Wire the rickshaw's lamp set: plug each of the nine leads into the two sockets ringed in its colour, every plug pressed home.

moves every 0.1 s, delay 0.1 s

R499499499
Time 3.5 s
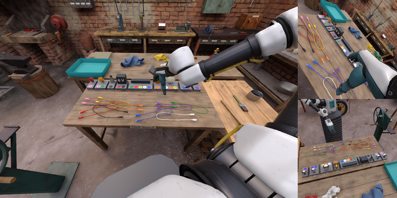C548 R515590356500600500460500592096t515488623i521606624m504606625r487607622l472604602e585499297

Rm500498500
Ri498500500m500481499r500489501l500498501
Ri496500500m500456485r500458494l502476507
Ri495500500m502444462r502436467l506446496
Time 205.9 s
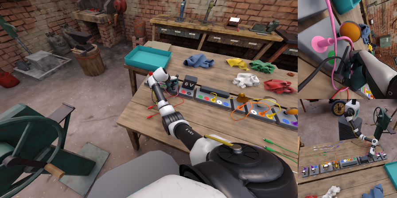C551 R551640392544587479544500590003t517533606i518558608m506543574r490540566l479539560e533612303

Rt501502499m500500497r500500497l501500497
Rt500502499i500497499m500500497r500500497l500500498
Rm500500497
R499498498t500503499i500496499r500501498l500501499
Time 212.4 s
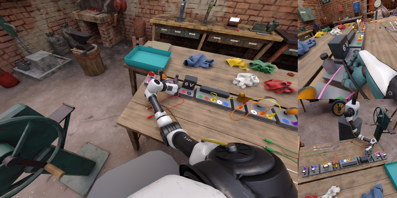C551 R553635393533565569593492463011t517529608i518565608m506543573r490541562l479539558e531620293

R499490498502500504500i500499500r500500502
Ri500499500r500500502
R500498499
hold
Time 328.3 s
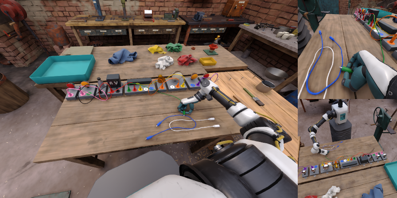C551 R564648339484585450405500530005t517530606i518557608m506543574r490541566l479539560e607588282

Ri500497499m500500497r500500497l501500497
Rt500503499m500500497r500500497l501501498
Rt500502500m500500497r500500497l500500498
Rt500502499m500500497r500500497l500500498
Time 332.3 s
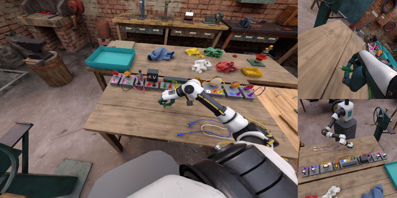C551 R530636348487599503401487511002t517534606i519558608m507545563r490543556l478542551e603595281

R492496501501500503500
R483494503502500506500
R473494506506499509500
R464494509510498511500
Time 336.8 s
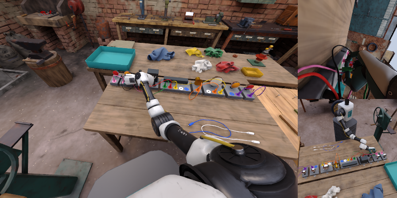C551 R462632408471548583405497468000t515536606i526555607m506545563r490543556l478542551e520611301

Ri494495498
Ri498493496
hold
hold
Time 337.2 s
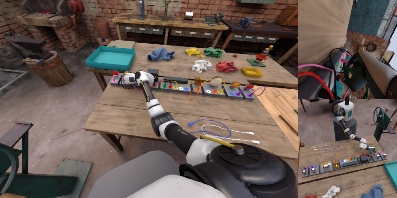C551 R462631408471548583405497468002t517534606i519558609m507545563r490543556l478542551e520611301

R499499500502500498500
R498500500504500497500
R498502500503500497500
R499503499
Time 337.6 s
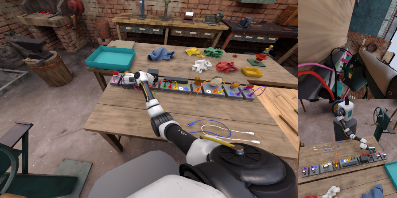C551 R462631408472547584405500468002t517534606i519558609m506545563r490543556l478542551e519611301

R500503499
R500504498
R500505498
R500504498
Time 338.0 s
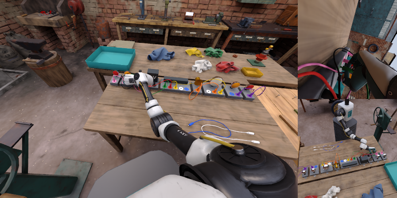C551 R462633408473546584405502468002t517534606i519558609m506545563r490543556l478542551e519611301

Rt501507497i501492496
Rt502508496i502490495
Rt502510496
Rt502511495i502488493
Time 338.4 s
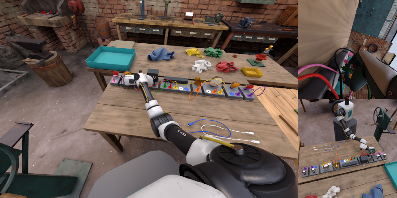C551 R462634408473546584405502469002t517534606i519558609m506545563r490543556l478542551e519611301

R500502498t502514493i502485491
R501504498t503518490i504482488
R501506499i504481488
R501508500t504518490
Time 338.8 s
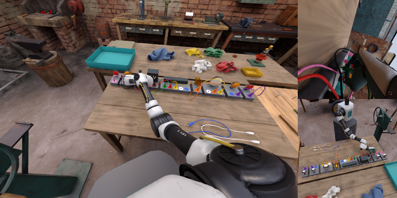C551 R462635408473546584405501469001t516536605i519558608m506545563r490543556l478542551e519611301

R501510500
R500510499
R500512496
R502513495
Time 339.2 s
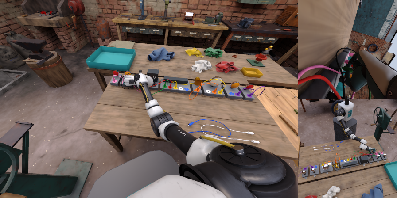C551 R461635409473546585405501469000t515536605i519558608m506545563r490543556l478542551e519611302

R505514495
R506514497
R506515500
R504514500
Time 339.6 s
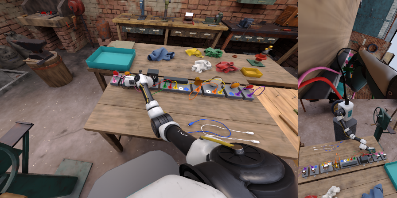C551 R462636409472545585405501469000t514536605i518558608m506545563r490543556l478542551e520612301

R502514499
hold
R502514499
hold
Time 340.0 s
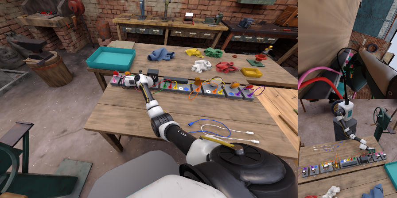C551 R462636409473545585405501469000t513536604i518558608m506545563r490543556l478542551e520611302

hold
R503511501t507520489i505478485
R503509502t507521488
R503511504i505477484
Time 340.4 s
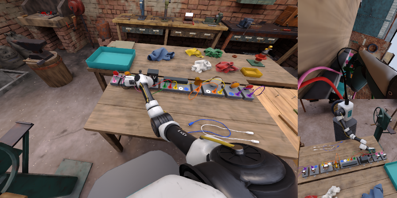C551 R462636409472545585405501469000t513536604i518558608m506545563r490543556l478542551e519611302

R502510504
R501511500
R501512497
R503513496
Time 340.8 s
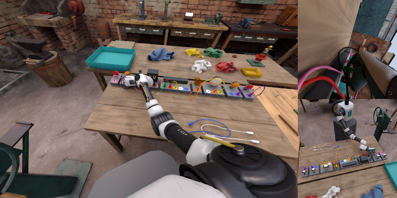C551 R461637410472546585405501469000t514536604i519558607m506545563r490543556l478542551e519610303

R506515495
R508515497
R508516500
R506516501
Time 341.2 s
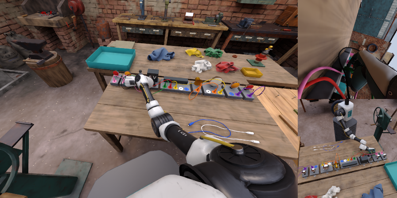C551 R462637409472545585405500469000t514537604i518558608m506545563r490543556l478542551e520611302

R503515500
hold
hold
R501507500t507520489i505477485
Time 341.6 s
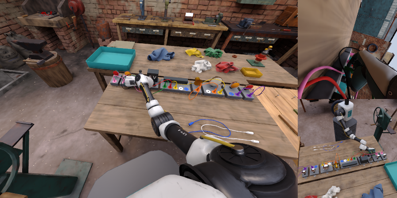C551 R462637410472545585405500469000t514537604i518558608m506545563r490543556l478542551e520611303

R500499501t505512495i503486491m500500503r500499502l501499501
R500498499t503496501i500504498m500499506r500499504l501499502
R501498497t501484502i498517499m500499510r501497507l501498507
R503495491t500482503i497519500m500499508r500498508
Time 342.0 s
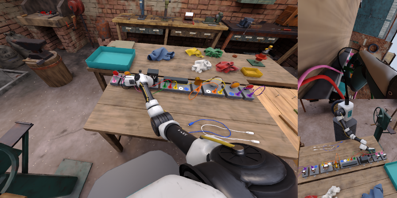C551 R462637409473547584405501469003t516535605i518560607m507544567r490542559l479541553e520611301

R505489483t500481501i498516500m500500503r500499505
R507483476i499505500m500500503r500500502l500499502
R507480473t501497499r500500501
R505485481t500501499l500500501
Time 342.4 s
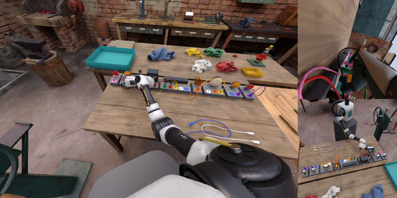C551 R464632401473546584405502468030t516515607i516578607m507543573r490540565l479539559e522617293

Ri500499500
Rt500501500
hold
hold
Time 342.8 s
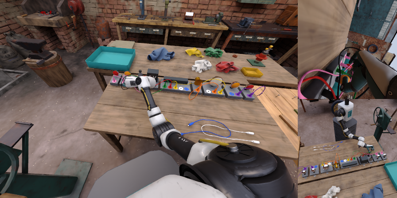C551 R465630399473547584405502468028t516517606i516577607m506543575r490540566l479539559e522618292

hold
hold
R499498499
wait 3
R502496489
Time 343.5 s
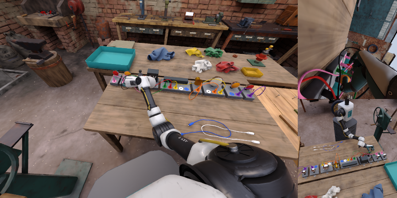C551 R465630399473547584405502468028t516517607i516576607m506543575r490540566l479539559e522618292

R506495479
R509494469
R511493465
R510493466
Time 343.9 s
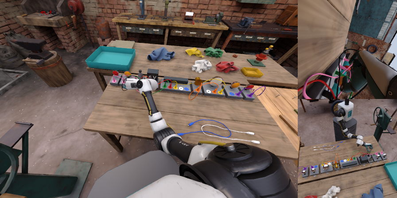C551 R468628390473546584405502468028t516517607i516576607m506543575r490540566l479539559e523622286

R508494472
R504496484
hold
hold
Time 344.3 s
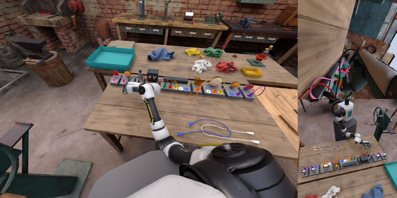C551 R471627381473546584405502468028t516517607i516576607m506543575r490540566l479539559e525627278

hold
hold
hold
R504492490499501501500
R508487482496502502500
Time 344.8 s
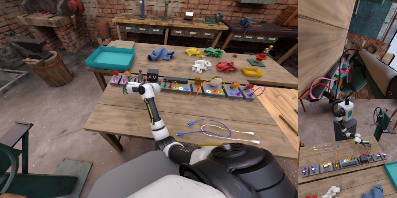C551 R471627381473547584405502468028t516517607i516576607m506543575r490540566l479539559e526627277

R514485478490505505500
R519487480484508507500
R523490483478511509500
R523494487475512511500
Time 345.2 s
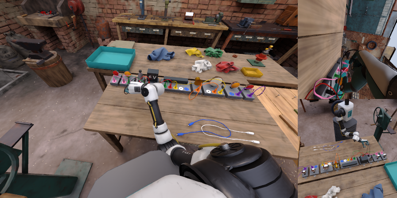C551 R478622373476558578403490477028t516517607i516576607m506543575r490540566l479539559e532629275

R522496488473514512500
R521497488472515512500
R519498486473515511500
R519498486472516511500
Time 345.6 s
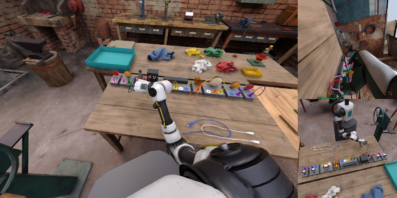C551 R487622367478580555405470505028t516517607i516576607m506543575r490540566l479539559e543629277

R517499485473517511500
R517499486473518510500
R515501485473518510500
R514501486473518510500
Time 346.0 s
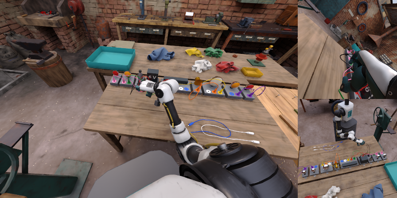C551 R495623360475593527415465540028t516517607i516576607m506543575r490540566l479539559e554627277

R514503486473519510500
R513503487474519510500
R512504487475519509500
R512504488476519508500
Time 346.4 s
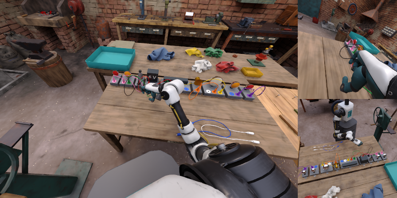C551 R500625355466594502432474568028t516517607i516576607m506543575r490540566l479539559e563626276

R510505490479517507500
R508505491482515506500
R506506493486512504500
R504507495490508503500
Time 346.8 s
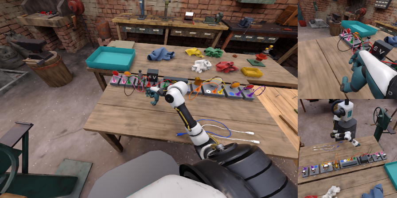C551 R504627350455588484453492588028t516517607i516576607m506543575r490540566l479539559e572623274

R501505497495504502500
hold
R499499499500500500500
hold
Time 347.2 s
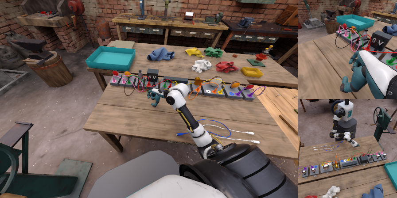C551 R505629349451585479460499592028t516517607i516576607m506543575r490540566l479539559e575623273

hold
B492498494
B479496483
B464494470
B452492460
